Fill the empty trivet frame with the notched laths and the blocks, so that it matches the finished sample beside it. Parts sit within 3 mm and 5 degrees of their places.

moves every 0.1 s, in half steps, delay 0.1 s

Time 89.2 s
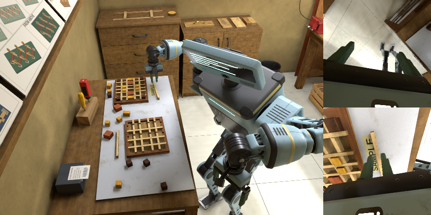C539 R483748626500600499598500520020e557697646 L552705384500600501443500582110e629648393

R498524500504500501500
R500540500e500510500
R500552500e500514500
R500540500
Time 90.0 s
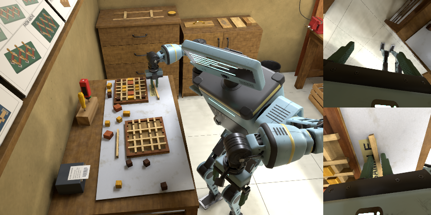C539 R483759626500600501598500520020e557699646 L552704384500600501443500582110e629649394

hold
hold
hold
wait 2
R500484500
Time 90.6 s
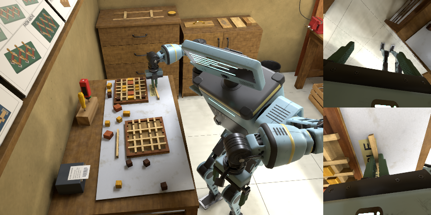C539 R483759626500600501598500520009e557699646 L552704384500600501443500582110e629649394

R498466498
R498442486500494500500e498492502
R494428469500488502500e486492500
R487444437500478502500e467494501
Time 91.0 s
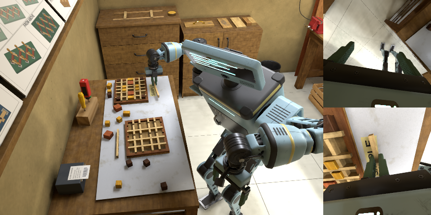C539 R483752625500600501598500522009e556697646 L552704384500600501443500582110e629648394

R483472409498468502500e447500500
R479490394498462502500e435502501
R479498394498460502500e428504497
R479500394497462504500
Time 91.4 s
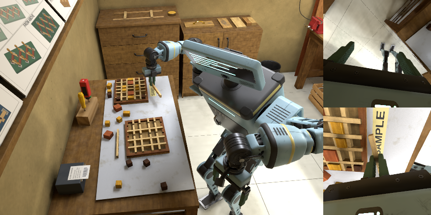C539 R480744608498600500590502543009e546697646 L552704384500600501443500582110e629649394

R482500392495462503500
R482500392496462501500
R481500394496462501500
R481500394496462501500
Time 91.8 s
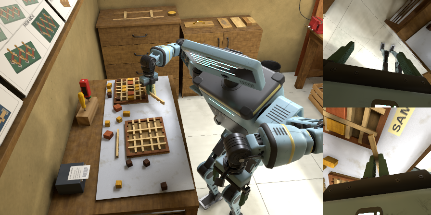C539 R476744587496600498577504564009e528696643 L552705384500600501443500582110e629649394

R481500394497462504500
R481500394497462504500
R481500394496462501500
R481500394496462501500
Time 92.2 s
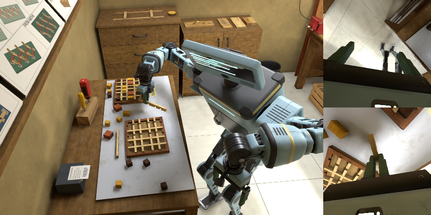C539 R471744562496600494552507585009e506697633 L552704384500600501443500582110e629649394

R481500394496462501500
R481498394496462501500
R481498394496462501500e428500415
R483500394496462501500
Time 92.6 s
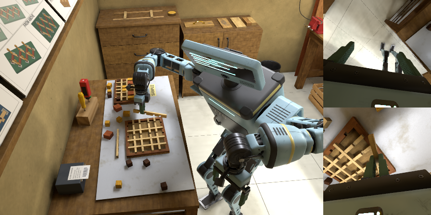C539 R467744538498600491526509596009e487699617 L552704384500600500443500582110e629649394

R483502394496462501500
R485514399496462499500
R485524409496466499500
R489530440496478499500
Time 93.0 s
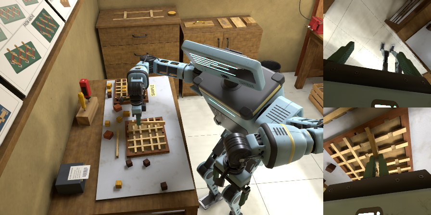C539 R463745516501599488497512599009e474700597 L552704384500600501443500582110e629649394

R494530471498490502500
R499518492
hold
R500500500
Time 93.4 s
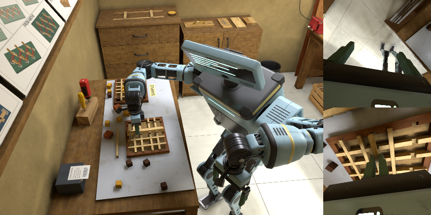C539 R462750507502599487486513598009e472702589 L552704384500600501443500582110e629649394

hold
hold
R500502502
R500506502498500498500
R500510500
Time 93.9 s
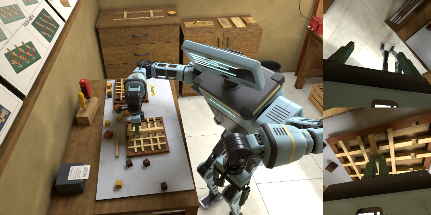C539 R462751507502599487486513598009e472702589 L552704384500600501443500582110e629649394

R500510500
R502512500
R502512500
R502512500
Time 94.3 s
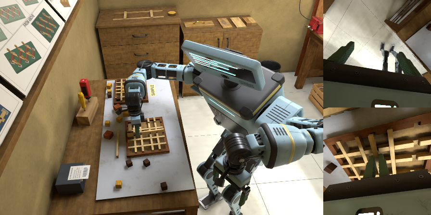C539 R462753507503599486487514598009e472703590 L552704384500600501443500582110e629649394

R500510500500500502500
R496506499499500504500
R496506501
hold
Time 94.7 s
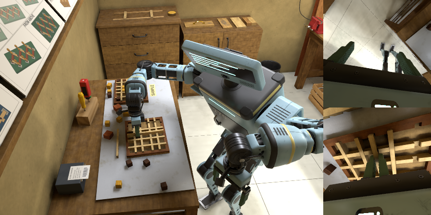C539 R462754507501599486486514598009e472704590 L553704384500600501443500582110e629649394

R499504506
R501506508502498500500
R501508506512498502500
R501510504520500501500
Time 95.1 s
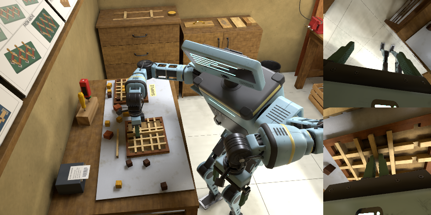C539 R462754508500599486486514598009e472704591 L552705384500600501443500582110e629649394

R500512502518500501500
R500514500512500502500
R500512500510500503500
R502508500e496492485
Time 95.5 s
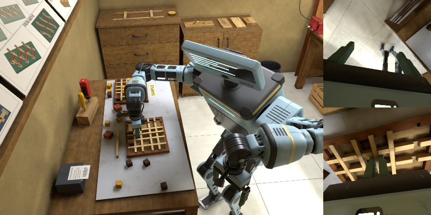C539 R462757507499600498486502599009e470704585 L552705384500600501443500582110e629649394

Re499494494
R500504500500500498500
hold
R500500500500500500500
hold
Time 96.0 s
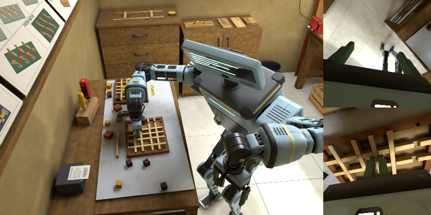C539 R462757507498600499486500599009e470703584 L552704384500600501443500582110e629649394

hold
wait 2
R500500500500500500510
R500500500500500500508
hold
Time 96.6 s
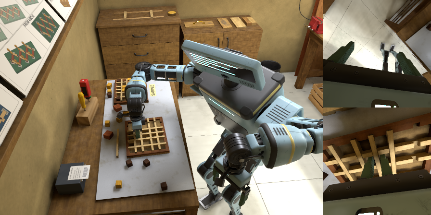C539 R462757507498600499486500599019e470703584 L552704384500600501443500582110e629649394

hold
R500494500
R500482500500500498500
R498466498500496498500
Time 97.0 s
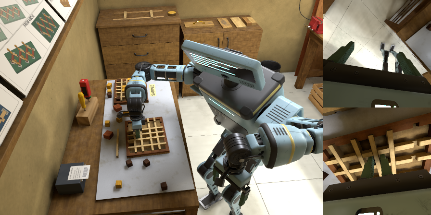C539 R462756507498600500486500599017e470703584 L552704384500600501443500582110e629649394

R493448493500488500500
R488448488500478500500
R482466485500468500500
R480484483500464500503
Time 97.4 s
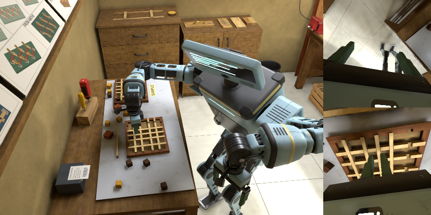C539 R460746506499600499474500597017e469699582 L552704384500600501443500582110e629649394

R478492483500462500500
R478494483500462500500
R478496483500462500500
R478496483500462500500
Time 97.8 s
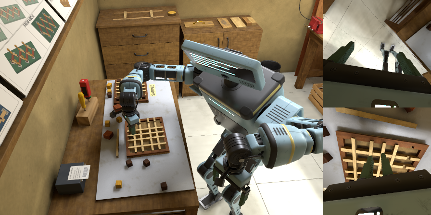C539 R455744502499600499448500586020e469699578 L552704384500600501443500582110e629649394

R479498481500462500500
R478498483500464502500e497492479
R478500483500464502500
R478500483500462500500
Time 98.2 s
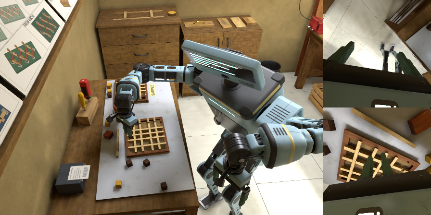C539 R450744498499600499426500568020e468698573 L552705384500600501443500582110e629649394

R479502481500462500500
R478500483500462500500
R478500483500462500500
R478502483500464500500
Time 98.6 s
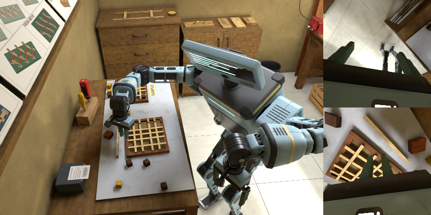C539 R446744494500600499410500544020e467698568 L552704384500600501443500582110e629649394

R478504483500464502500
R478504483500462502500
R478504483500462500500
R480506483500464500500
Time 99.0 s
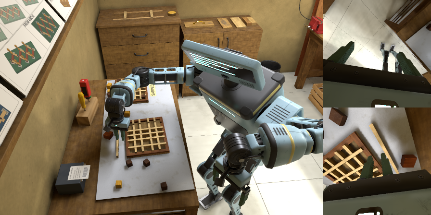C539 R441744490500600499401500517020e467698563 L552704384500600501443500582110e629649394

R480508483500464500500
R482512485500470500500
R487514490500478502500
R493512495500488502500
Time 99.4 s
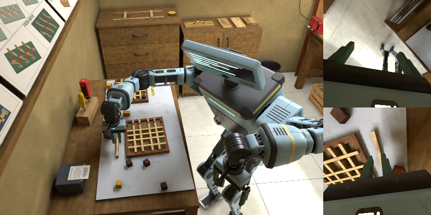C539 R437747487500600500400500493020e467699557 L552705384500600501443500582110e629649394

hold
hold
R500500500500500500500
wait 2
R500512500
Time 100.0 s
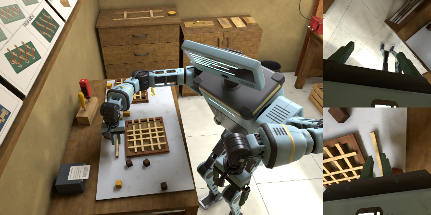C539 R436748487500600500401499489020e467699556 L552704384500600501443500582110e629649394

R500528500
R500546500
R500554500
R500540500
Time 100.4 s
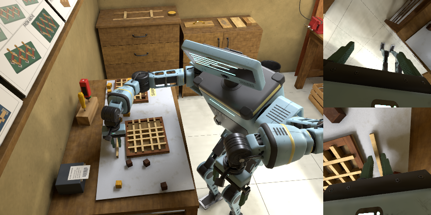C539 R436755487500600500401500489020e468702556 L552705384500600501443500582110e629649394

R502520500
hold
hold
R498500500500500500480
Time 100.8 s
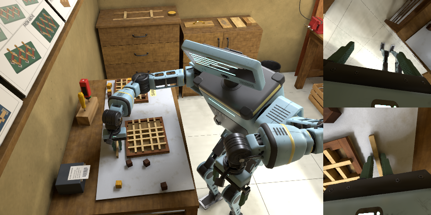C539 R437759487500600500401500489020e468704557 L552704384500600501443500582110e629649394

hold
R500500500
hold
hold
hold
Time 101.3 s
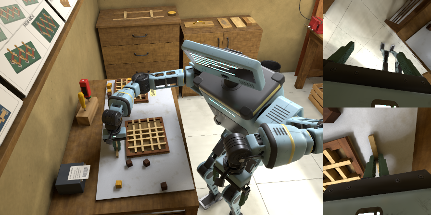C539 R436759487500600500401500489009e468704557 L552704384500600501443500582110e629649394

R500484500
R500464502
R503442507500506500500
R508432513500514498500e498464512
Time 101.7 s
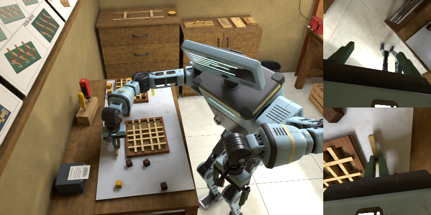C539 R436754487499600500401499490009e468703557 L552705384500600501443500582110e629649394

R515448524500526498500
R517474533501534496500
R519490537501538496500
R519494537501538496500
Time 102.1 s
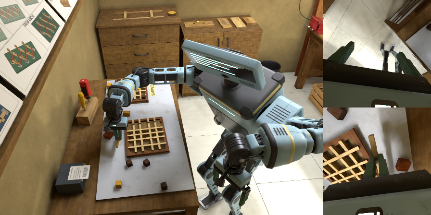C539 R439745492501600500400501507009e467698562 L552705384500600501443500582110e629649393

R521496535501538496500
R521498535499538496500
R521500537499538496500
R519500537499538496500
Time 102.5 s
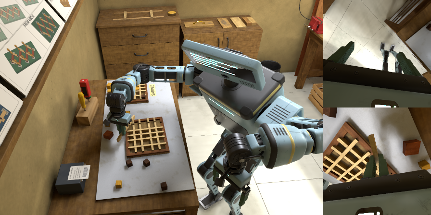C539 R444744500503600498408504539009e468698571 L552705384500600501443500582110e629649393

R519498535499538496500
R519500535499538496500
R519500537499538496500
R519500537498538498500
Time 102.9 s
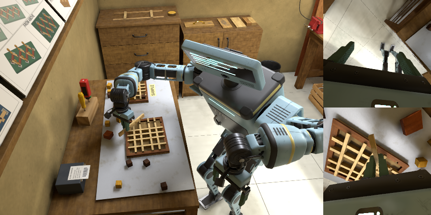C539 R448744508505600496423507563009e469699581 L552705384500600501443500582110e629649393

R519500535498538498500
R519500535499538496500
R519502535496538497500e517494547
R519504535496538497500
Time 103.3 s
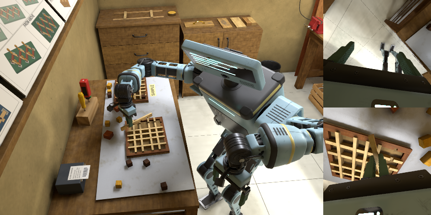C539 R452744515505600493441509581009e472700591 L552704384500600501443500582110e629649393

R519504537498538498500
R519506535498538498500
R519514535498536498500
R515520533496534497500
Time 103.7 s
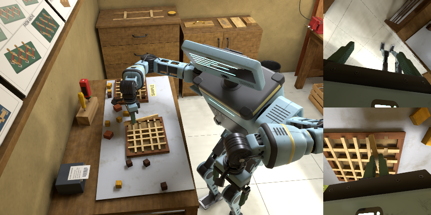C539 R457745524503599489470511595009e476699601 L552704384500600501443500582110e629649394

R511524524498524500500
R506524513500514500500
R503516505500506500500
hold
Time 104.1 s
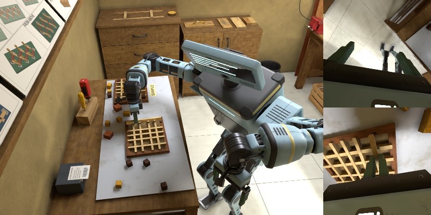C539 R459750528502599487486513598009e480700608 L552704384500600501443500582110e629649394

hold
hold
R500504500498500500500
R500508500
R502510500
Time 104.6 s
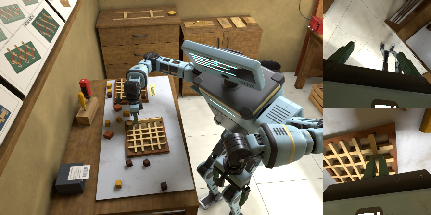C539 R459751528502599486486514598009e481701608 L552705384500600501443500582110e629649394

R502510500
R500512500
R502512500
R502510500
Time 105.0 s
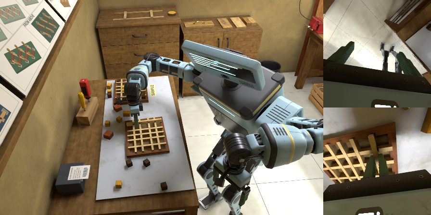C539 R459753528502599486486514598009e481701609 L552705384500600501443500582110e629649394

R498506500
R496504499500500502500
hold
R497504504
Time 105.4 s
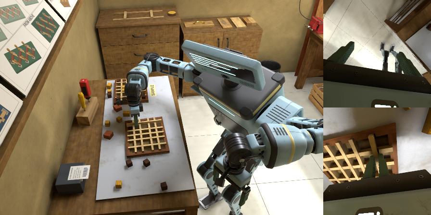C539 R459754528501599486486514598009e481702609 L552704384500600501443500582110e629649394

R497506506
R499506508502500500500
R499508508510500501500
R499510504518500503500
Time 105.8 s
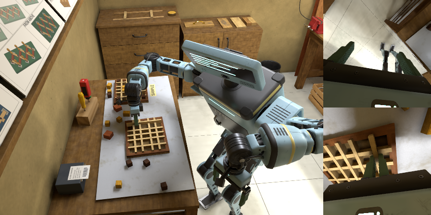C539 R459754529501599486486514598009e481702609 L553705384500600501443500582110e629649394

R500514502518500505500
R500516500514500504500
R500512500510500501500
R500508500506500501500
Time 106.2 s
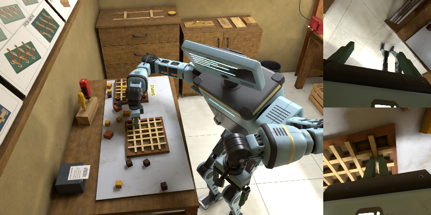C539 R459757529499600498486502599009e478702605 L552705384500600501443500582110e629649394

hold
hold
R500500500500500500500
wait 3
R500500500500500500510
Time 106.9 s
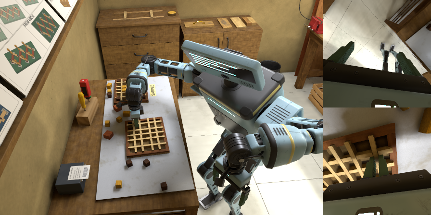C539 R459757529498600499486500599009e478703603 L552705384500600501443500582110e629649394

R500500500500500500508
hold
hold
hold
R500490500
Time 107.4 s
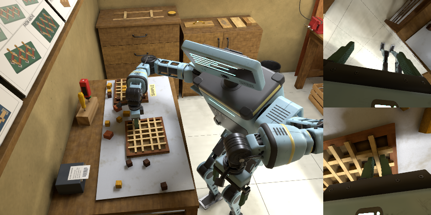C539 R459757529498600499486500599017e478703603 L552704384500600501443500582110e629649394

R498474500500500500505
R490452511500496500500
R480436527500490500512
R460448551500480500500
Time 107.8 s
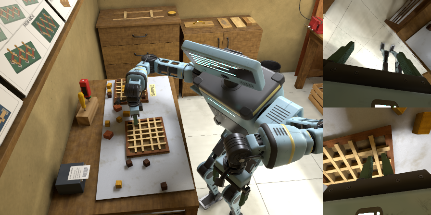C539 R457749530498600499484500599029e478701604 L552705384500600501443500582110e629649394

R445474573500472498513
R435492583500470498500
R435498585502470500504
R435500583502470500500
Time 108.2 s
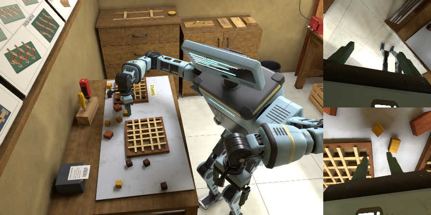C539 R445744546499600499465500594051e482699611 L552704384500600501443500582110e629649394

R435502583502468500500
R435506581502470500500
R440512576502472500500
R458518554500480500500
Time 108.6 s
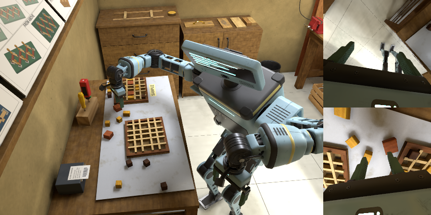C539 R431744564500600500445500583051e486699616 L552704384500600501443500582110e629649394

R475520531500488500500
R490514513
hold
hold
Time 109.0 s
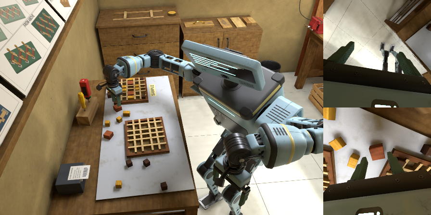C539 R427748570500600500438500579051e486700616 L552704384500600501443500582110e629649394

hold
R500508500500500502500
R500518502
R500528502
R500532500
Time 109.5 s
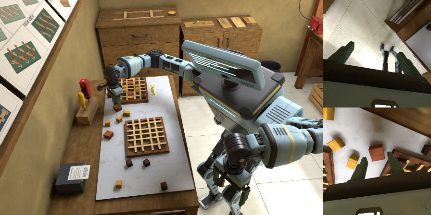C539 R427750570499600501438499579051e487700617 L552704384500600501443500582110e629649394

R500524498
R500512498
R500504500
hold
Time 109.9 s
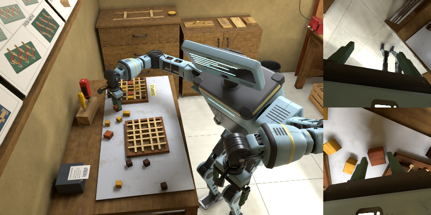C539 R427755570499600501438499579051e487701617 L552704384500600501443500582110e629649394

hold
R500500500500500500480
hold
hold
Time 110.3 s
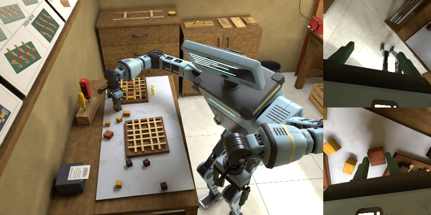C539 R427755570499600500438499579039e487701617 L552704384500600501443500582110e629649394

hold
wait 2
R500484500500500500490
R500466498e498486500
R507442491500494500500
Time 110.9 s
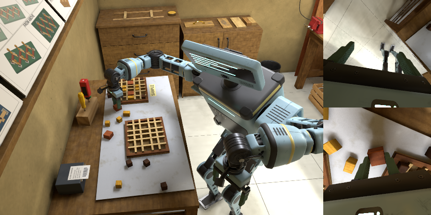C539 R427752570499600500438499579038e487701617 L552704384500600501443500582110e629649394

R517428482500488500500
R531446466500478500500
R546472450500468500500
R553490443500464500500
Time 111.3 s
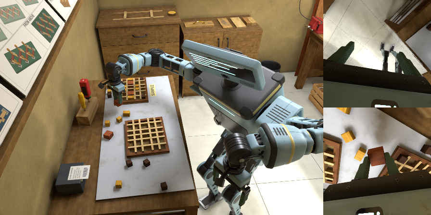C539 R432741565499600500429499571038e487698617 L552705384500600501443500582110e629649394

R555496443500464500500
R555498443500464498500
R553500443500462498500
R553500443500462500500
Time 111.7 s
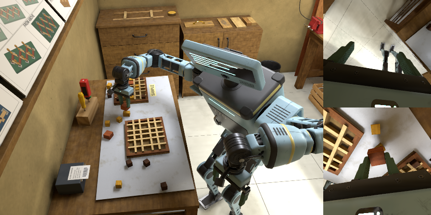C539 R444740552499600501412499548038e486698615 L552704384500600501443500582110e629649394

R553500443498464500500
R553500443498464498500e485492482
R553500443500464498500e481494475
R553500443500464500500
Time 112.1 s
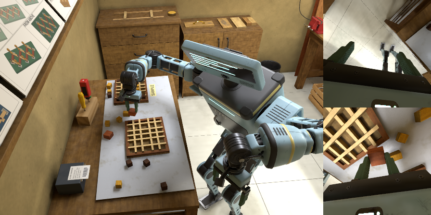C539 R455740540499600500403499522038e483698611 L552705384500600501443500582110e629649394

R555504443500464500500
R553508445498464500500
R548514450498466500500
R534520465500476500500
